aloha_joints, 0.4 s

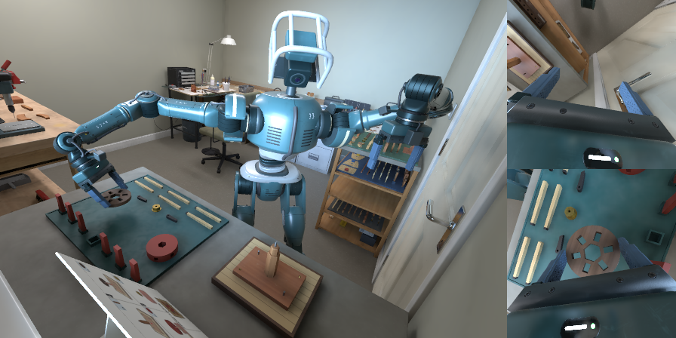R joints 73 104 -93 70 -49 90 -120, 237 -603 85, 9 55 -83, 98 -18 -1, 93. L joints 133 49 -106 105 -59 100 -125, 398 220 320, 0 0 -100, 0 100 0, 110. Torso joints 368. Base. Camera 943 -261 575, -88 15 -46, 11 99 10
[2.314, 0.851, -1.844, 1.827, -1.033, 1.741, -2.186, 1.00, 1.275, 1.819, -1.620, 1.226, -0.855, 1.572, -2.089, 0.85, 0.368, 0.000, 0.000, 0.000]

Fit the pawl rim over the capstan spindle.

[2.314, 0.852, -1.844, 1.827, -1.033, 1.740, -2.186, 1.00, 1.284, 1.765, -1.432, 1.538, -0.904, 1.489, -1.686, 0.76, 0.368, 0.000, 0.000, 0.000]
